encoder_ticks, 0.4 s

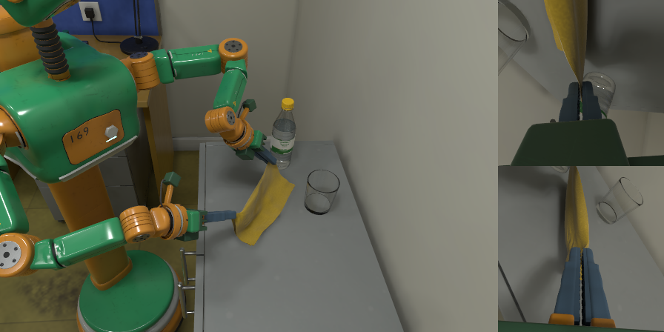R joints 57 21 -67 92 -101 41 -58, 411 121 85, 20 85 -49, 86 9 50, 2. L joints 102 60 -112 123 59 -103 -7, 363 334 77, 22 59 -78, -87 -23 -43, 3. Torso joints 725. Camera 761 -264 738, -45 57 -69, 76 65 5
2698,2290,1285,3096,903,2520,1393,2,3204,2732,778,3445,2722,873,1974,3,725

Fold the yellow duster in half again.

2590,2351,1248,3156,908,2426,1192,3,3085,2735,702,3590,2541,841,2206,6,725
